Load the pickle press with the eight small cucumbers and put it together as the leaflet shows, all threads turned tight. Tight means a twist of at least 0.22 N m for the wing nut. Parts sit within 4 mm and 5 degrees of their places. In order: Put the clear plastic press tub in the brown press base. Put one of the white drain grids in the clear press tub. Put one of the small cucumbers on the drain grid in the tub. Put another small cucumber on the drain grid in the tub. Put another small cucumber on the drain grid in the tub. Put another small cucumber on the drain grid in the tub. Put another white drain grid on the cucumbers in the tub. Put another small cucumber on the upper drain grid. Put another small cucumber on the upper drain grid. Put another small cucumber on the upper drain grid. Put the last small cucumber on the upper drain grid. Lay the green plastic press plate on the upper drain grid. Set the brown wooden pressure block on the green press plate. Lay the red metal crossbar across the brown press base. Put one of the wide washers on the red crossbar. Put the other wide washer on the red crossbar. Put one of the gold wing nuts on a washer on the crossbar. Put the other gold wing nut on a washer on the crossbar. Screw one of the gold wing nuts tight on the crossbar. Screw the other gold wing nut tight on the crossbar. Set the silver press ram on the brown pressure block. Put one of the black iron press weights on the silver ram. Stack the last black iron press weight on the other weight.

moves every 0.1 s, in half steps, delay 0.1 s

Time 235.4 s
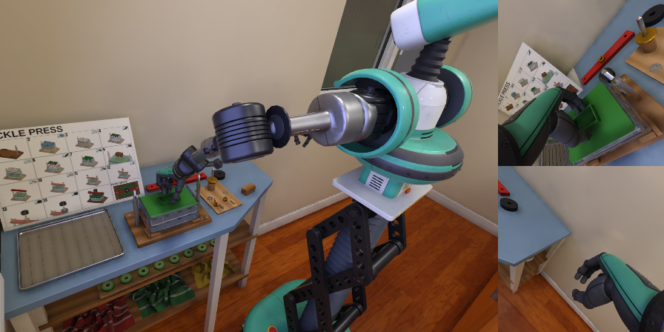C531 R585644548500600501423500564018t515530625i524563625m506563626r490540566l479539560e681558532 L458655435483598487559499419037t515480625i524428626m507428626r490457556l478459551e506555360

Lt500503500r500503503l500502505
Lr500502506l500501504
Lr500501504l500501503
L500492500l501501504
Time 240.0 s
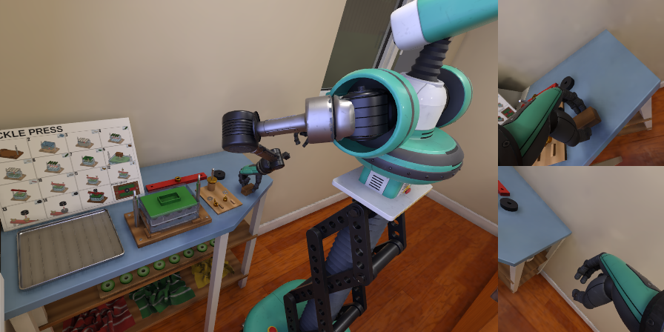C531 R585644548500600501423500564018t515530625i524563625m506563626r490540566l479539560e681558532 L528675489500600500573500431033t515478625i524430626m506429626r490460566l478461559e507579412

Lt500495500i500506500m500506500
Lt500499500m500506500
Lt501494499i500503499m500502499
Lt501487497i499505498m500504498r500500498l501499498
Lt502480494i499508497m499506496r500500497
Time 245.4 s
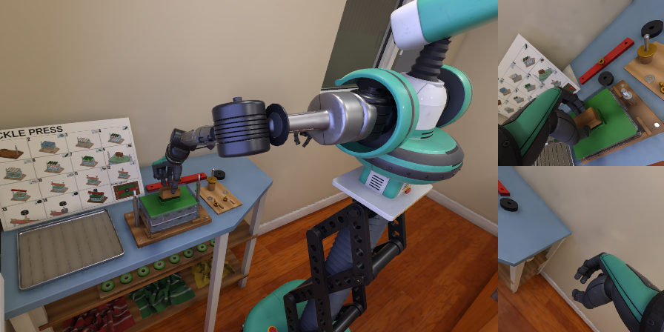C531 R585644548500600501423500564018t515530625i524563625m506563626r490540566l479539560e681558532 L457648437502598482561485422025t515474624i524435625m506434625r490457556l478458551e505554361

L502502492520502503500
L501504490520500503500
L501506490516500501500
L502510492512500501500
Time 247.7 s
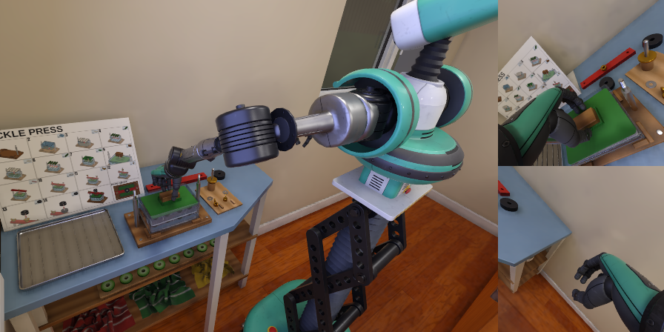C531 R585644548500600501423500564018t515530625i524563625m506563626r490540566l479539560e681558532 L458652435499600500561500421039t514480625i524427626m506426626r490460560l478459554e508555356

L500470502r500500502l500500502
L499456516t501499500i500501500m500501500r500500502
L497458548500502500500r500500502
L492474581500504500500r500500502l500500501
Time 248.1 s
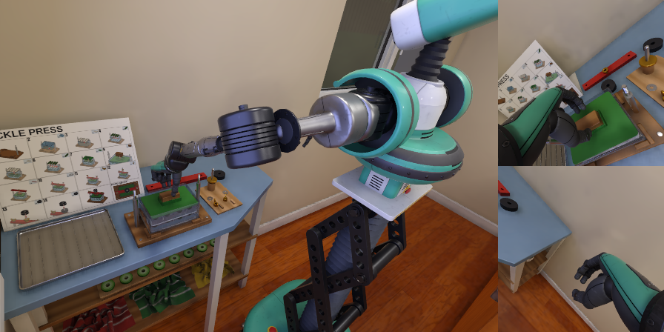C531 R585644548500600501423500564018t515530625i524563625m506563626r490540566l479539560e681558532 L458647436499600500561500421039t515480625i524427626m506427626r490460564l478460557e509554355

L490500601
R500500502498500500500 L488518607500502500500e459504598
R500500500 L488524609500504500500l501501501
L488522607
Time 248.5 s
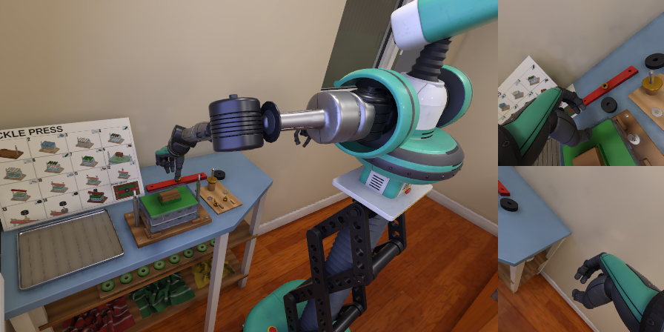C531 R585644548500600500423500564018t515530625i524563625m506563626r490540566l479539560e682558532 L456646456500600499559500419037t515480625i524427626m506427626r490460566l478460558e502555370

L492528603500502500500
L491538595502502500500
L492558575502502500500
L493570548
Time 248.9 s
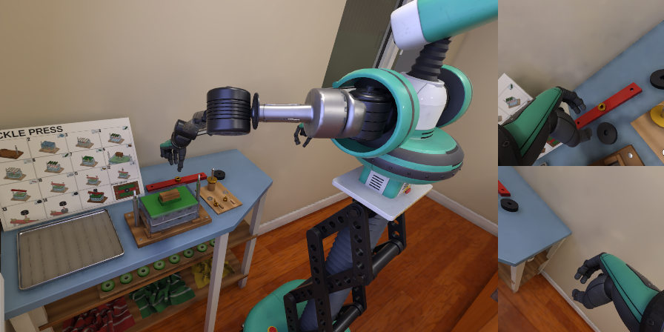C531 R585644548500600500423500564018t515530625i524563625m506563626r490540566l479539560e682558532 L454652478500600500557499418037t515479625i524427626m506427626r490460566l479461559e498559393

L495564524
L496548506500500502500e512526531
L498524498
hold
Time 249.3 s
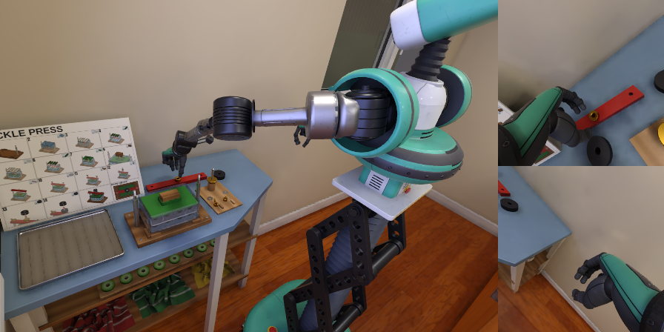C531 R585644548500600500423500564018t515530625i524563625m506563626r490540566l479539560e682558532 L453665485500600500557500418037t515479625i524427626m506427626r490460566l479461559e501568405

hold
hold
hold
hold
L500508508
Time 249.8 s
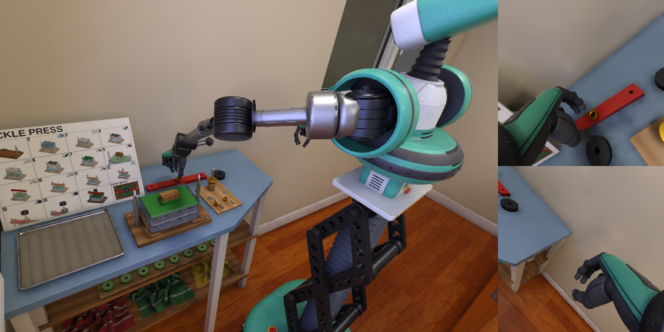C531 R585644548500600500423500564018t515530625i524563625m506563626r490540566l479539560e682558532 L453666485500600500557500418037t515479625i524427626m506427626r490460566l479461559e501568405

L501520518
L503530524
L501534520500502500500
L501532512
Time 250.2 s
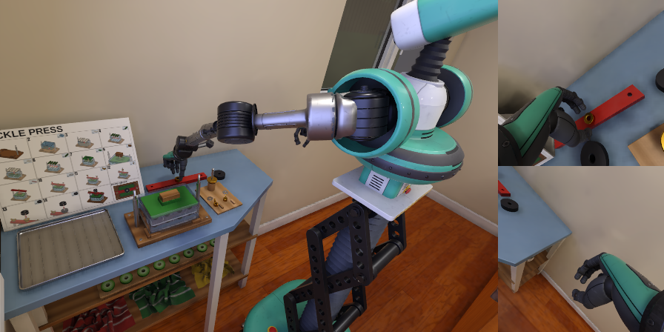C531 R585644548500600500423500564018t515530625i524563625m506563626r490540566l479539560e682558532 L453670489500600500557500418037t515479625i524427626m506427626r490460566l479461559e503572410

L500526504
L500514500
hold
hold
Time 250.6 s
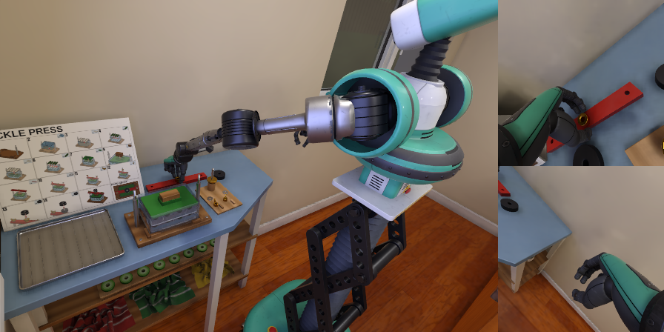C531 R585644548500600500423500564018t515530625i524563625m506563626r490540566l479539560e682558532 L454675490500600500556500417037t515479625i524427626m506427626r490460566l479461559e506578413

Lt500496500i500504500m500504500
Lt500494500i500506500m500506500
Lt500494500i500506500m500506500
Lt500495500i500506500m500506500
Lt500495500i500506500m500506500
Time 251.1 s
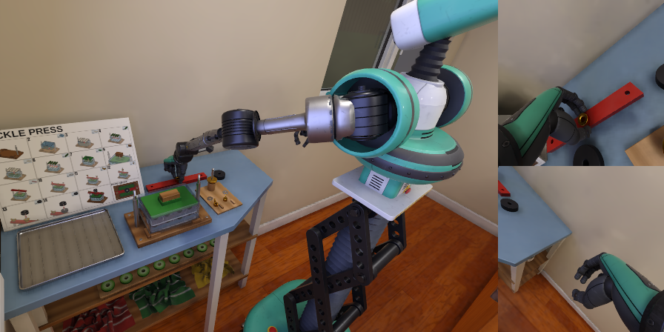C531 R585644548500600500423500564018t515530625i524563625m506563626r490540566l479539560e682558532 L453675490500600500556500417027t515474625i524433626m506433626r490460566l479461559e506578413

Lt500495500i500506500m500506500
Lt500498500i500506500m500501499
Lt500492498i499504499m500505498r500500499
Lt501483494i498506497m500508496r500500497l500500498
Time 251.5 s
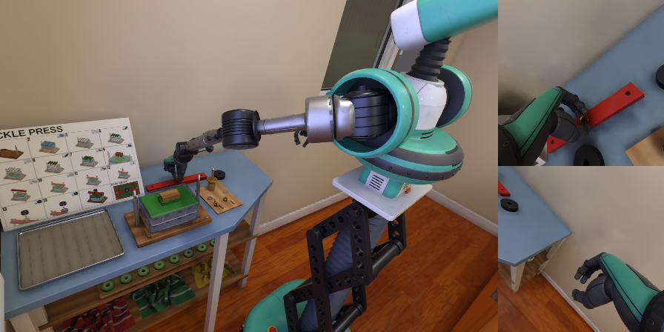C531 R585644548500600500423500564018t515530625i524563625m506563626r490540566l479539560e682558532 L453675490500600500556500417020t515472625i524438626m506436626r490460566l479461559e506578413

hold
Lt501485495i499507497r500500497l501500497
Lr500500497
Lr500500497l501499498
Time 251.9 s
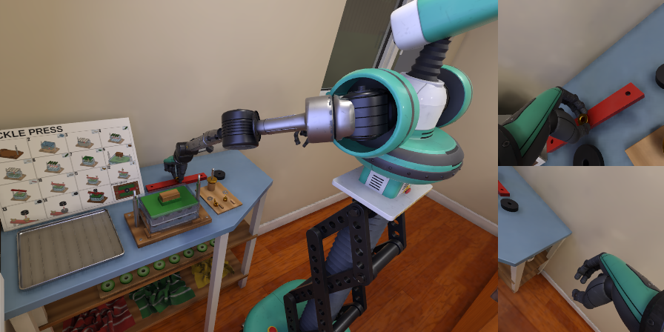C531 R585644548500600500423500564018t515530625i524563625m506563626r490540566l479539560e682558532 L453675490500600500556500417017t516470624i524439625m506437625r490460562l479461556e506578413

Li499506498r500500497l500500498
hold
L500496500r500500497l500500498
L500478500
L500456500
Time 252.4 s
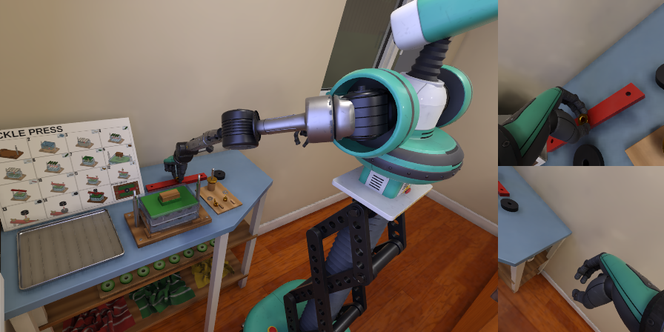C531 R585644548500600500423500564018t515530625i524563625m506563626r490540566l479539560e682558532 L454675490500600500556500417017t516470624i524439625m506437625r491460559l479460553e506578413

L500432502t501483495i499507498m499509497r499499498l500499498
L502416500t501481494i498508497m499510496e472434471
L502408500t501479493i498509497m499511495e476434469
L502410498m500511495r500498499l500499499e482444467
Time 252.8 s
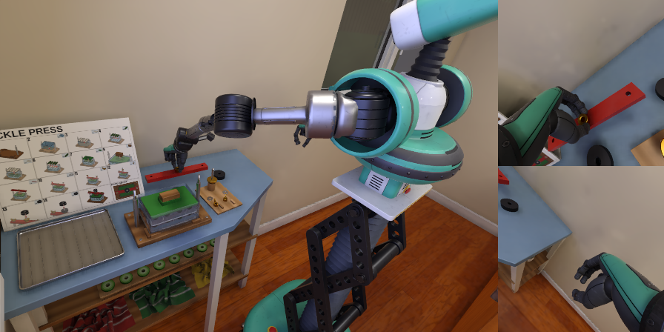C531 R585644548500600500423500564018t515530625i524563625m506563626r490540566l479539560e682558532 L453660490500600500556500417017t515469624i524439625m506437626r490459557l478459551e501567408

L502412496e486452465
L501414490t502480493e490452461
L502420472
L501426452
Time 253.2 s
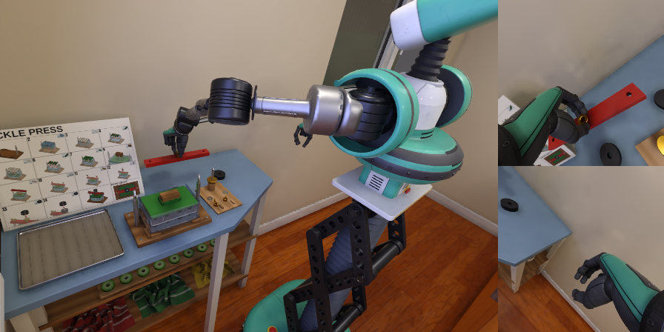C531 R585644548500600500423500564018t515530625i524563625m506563626r490540566l479539560e682558532 L453642488500600500556500417017t515469624i523439625m506437626r490457556l478459551e498556400

L502446426
L503462408
L504474400500498500500
L504478400
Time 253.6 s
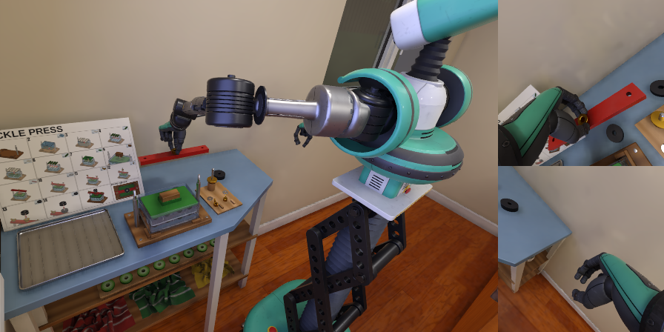C531 R585644548500600500423500564018t515530625i524563625m506563626r490540566l479539560e682558532 L454631469499600500557501418017t515469624i523439625m506437626r490457556l478459551e499550377

L504480398
L504480400
L503482404
L503488412
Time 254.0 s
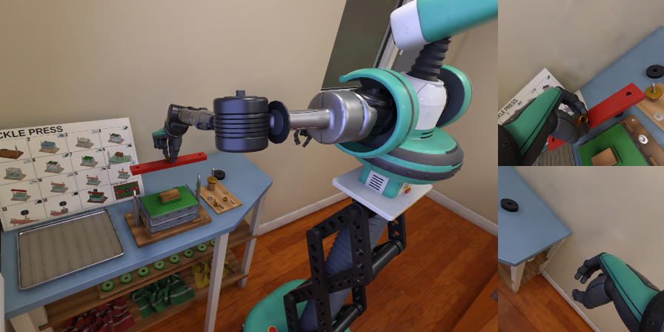C531 R585644548500600500423500564018t515530625i524563625m506563626r490540566l479539560e682558532 L454628450499600500557501418017t515469624i523439625m506437626r490457556l478459551e505551361

L503508440
L500524472
L500520492
hold
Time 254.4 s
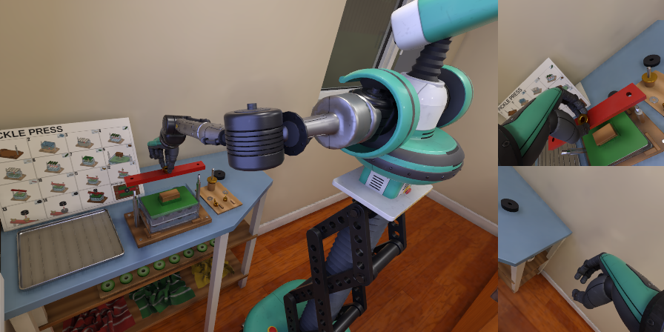C531 R585644548500600500423500564018t515530625i524563625m506563626r490540566l479539560e682558532 L455630439500600500557501418017t515469624i523439625m506437626r490457556l478459551e510552352

hold
hold
hold
hold
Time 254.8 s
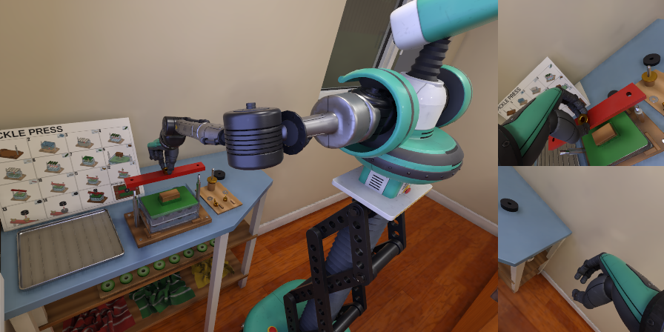C531 R585644548500600500423500564018t515530625i524563625m506563626r490540566l479539560e682558532 L455631439500600500557500418017t515469624i523439625m506437626r490457556l478459551e510552352

hold
L504498498
L506498494498498502500
L507498490498496502500
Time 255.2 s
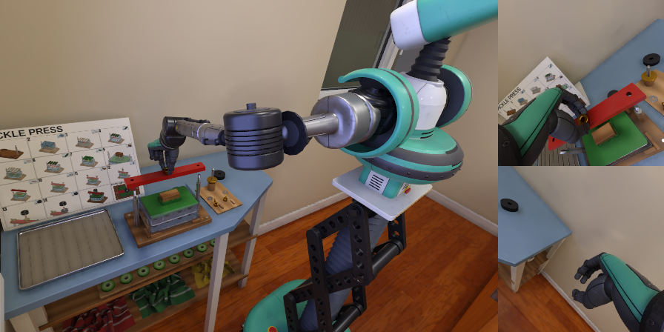C531 R585644548500600500423500564018t515530625i524563625m506563626r490540566l479539560e682558532 L455631439499600500557500418017t515469624i523439625m506437626r490457556l478459551e511552351

L507498490498496504500
L507500490498496504500
L507500490
L508498492500496502500
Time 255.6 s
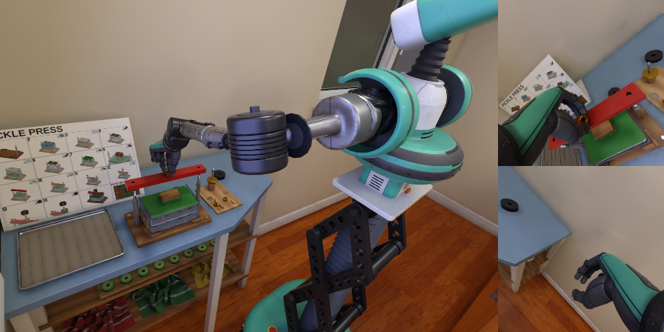C531 R585644548500600500423500564018t515530625i524563625m506563626r490540566l479539560e682558532 L456631437497600499560501420017t515469624i523439625m506437626r490457556l478459551e512553350

L508498492
L508500492498498502500
L506502494
L504504498
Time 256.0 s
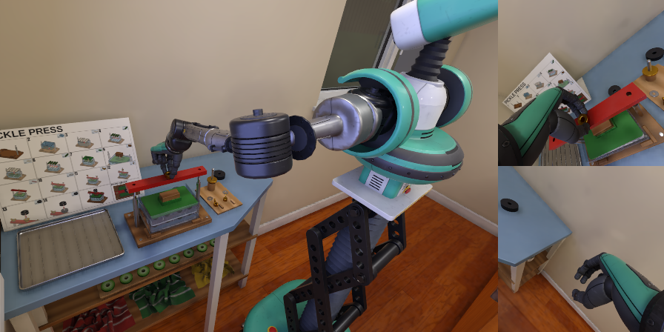C531 R585644548500600500423500564018t515530625i524563625m506563626r490540566l479539560e682558532 L458632435496600498561501421017t515469624i523439625m506437626r490457556l478459551e514553348

L502508500
L502510500
L500508500
hold
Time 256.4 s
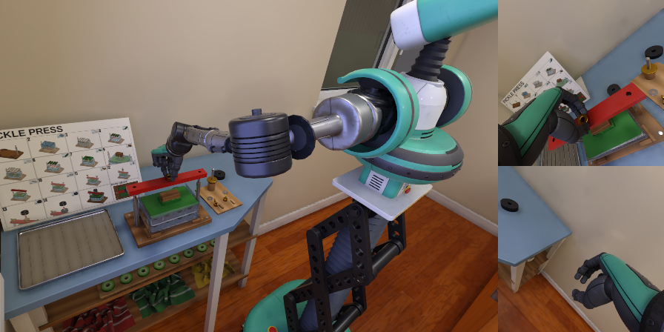C531 R585644548500600500423500564018t515530625i524563625m506563626r490540566l479539560e682558532 L458634435496600498561501421017t515469624i523439625m506437626r490457556l478459551e513553348

hold
hold
hold
L500498502
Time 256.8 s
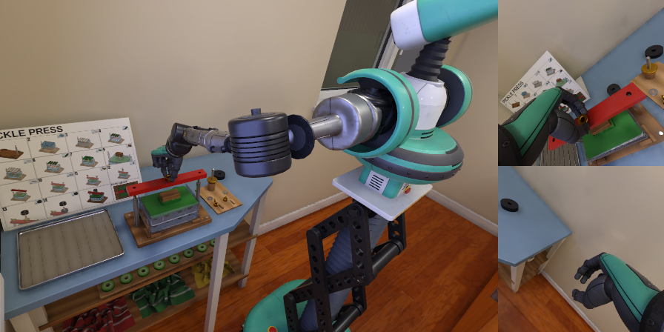C531 R585644548500600500423500564018t515530625i524563625m506563626r490540566l479539560e682558532 L458634435496600498561501421017t515469624i523439625m506437626r490457556l478459551e513553348

L500502502498500498500
L500506502496500496500
L500508502494500496500
L500508502
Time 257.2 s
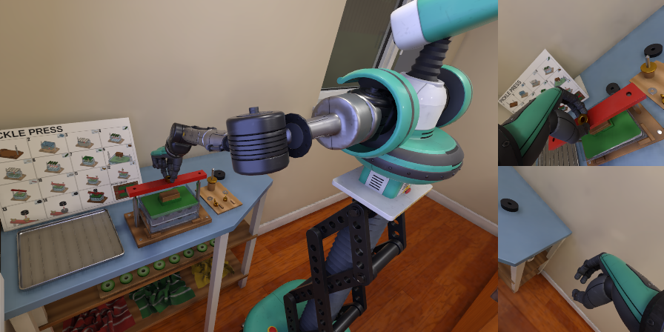C531 R585644548500600500423500564018t515530625i524563625m506563626r490540566l479539560e682558532 L458636435498600496561498421017t515469624i523439625m506437626r490457556l478459551e512553350

L502508502
L502506500
L500504498
L500502498
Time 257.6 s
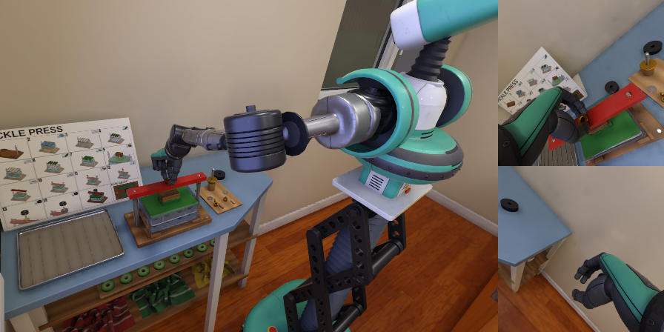C531 R585644548500600500423500564018t515530625i524563625m506563626r490540566l479539560e682558532 L458638435498600495561497421016t515469624i523439625m506437626r490457556l478459551e511553351

L502500500
L502500502
L500500500
L500502500
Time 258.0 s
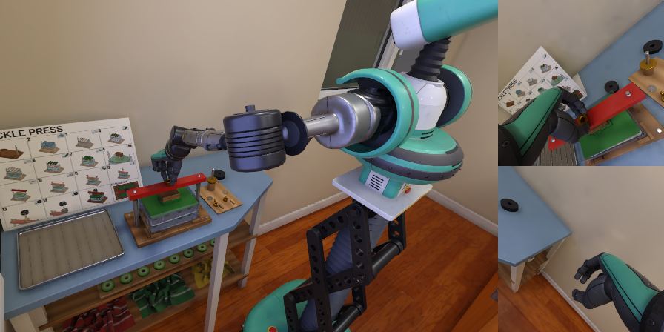C531 R585644548500600500423500564018t515530625i524563625m506563626r490540566l479539560e682558532 L457639435498600495561497421016t515469624i523439625m506437626r490457556l478459551e511553351

L500504500
L502504500
L502504500504500502500
L502504500506500504500
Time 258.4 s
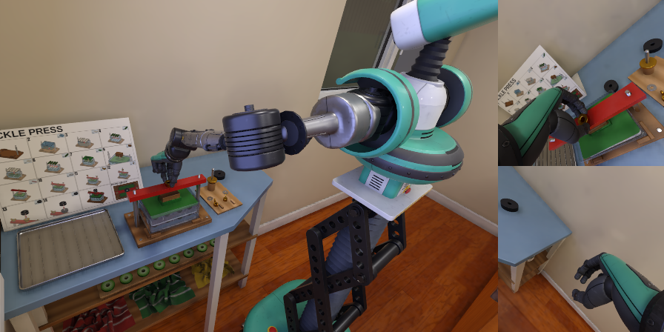C531 R585644548500600500423500564018t515530625i524563625m506563626r490540566l479539560e682558532 L458640435498600495561497421016t515469624i523439625m506437626r490457556l478459551e511553352

L504506498506500504500
L504506498
hold
hold
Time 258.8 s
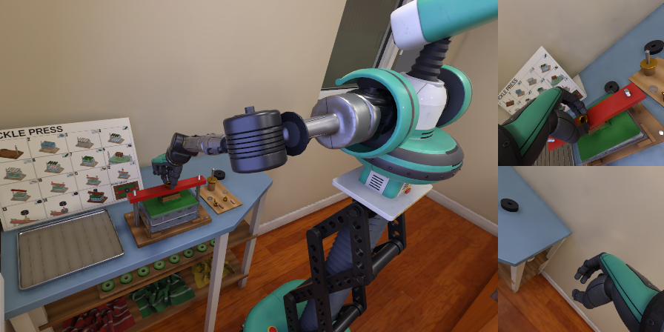C531 R585644548500600500423500564018t515530625i524563625m506563626r490540566l479539560e682558532 L458642435496600499561501421016t515469624i523439625m506437626r490457556l478459551e511553351

hold
L502502500t501490497i500504499m500506498
Lt500499500i500500501m500501500
Lt500501500i500499500m500499500
Lt500501500i500498500m500498500
Lt500502500i500498500m500498500
Lt500503500i500497500m500498500
Lt500506500i500492500m500494499r500500503l500501503
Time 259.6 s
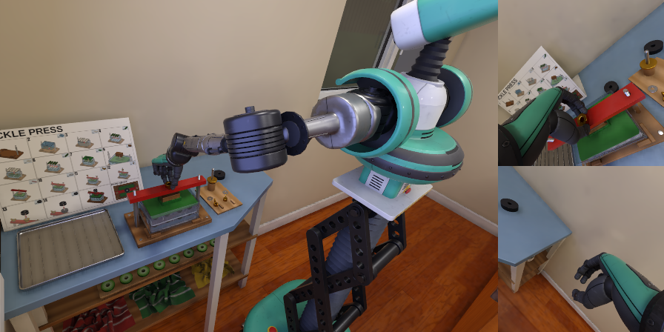C531 R585644548500600500423500564018t515530625i524563625m506563626r490540566l479539560e682558532 L458642435496600499561501421022t515472624i524437625m506434626r490457556l478459551e511553351

Li500490500m500495499r500501504
Lm500497500r500502507l501502506
Li500498500l500501504
L498490500i500501500r500500503l500500502
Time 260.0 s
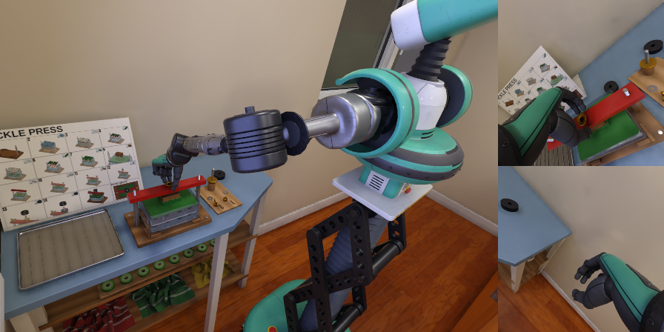C531 R585644548500600500423500564018t515530625i524563625m506563626r490540566l479539560e682558532 L458642435496600498561501421034t515477624i524427625m506429626r490459563l478461556e511553351

L498476500500500502500i500502500r500500502l500500502
L500466500r500500502l501501503
L502464498
L502474500r500500502
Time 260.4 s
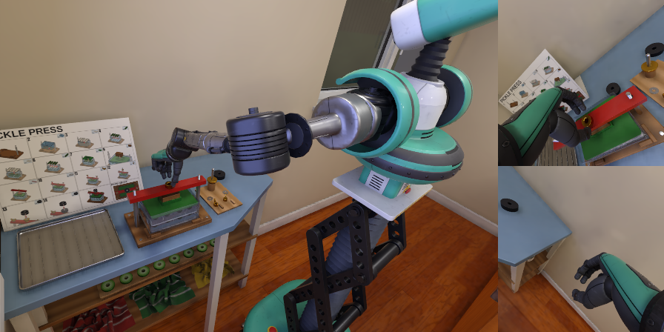C531 R585644548500600500423500564018t515530625i524563625m506563626r490540566l479539560e682558532 L458637435495600498561502421033t515477624i524429625m506429626r490459565l479461559e512553349

L500486500
hold
hold
hold
L500500500
